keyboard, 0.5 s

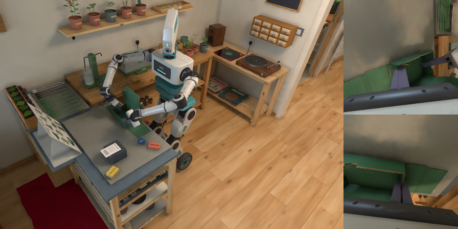R -369 1277 1586, 31 91 27, -66 0 75, 3. L -288 1267 1420, -41 77 49, -51 -64 58, 0. Base. Camera 1307, 3 63 77, 100 -5 0

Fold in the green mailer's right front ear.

L> d63 r6 s20 i1 j1
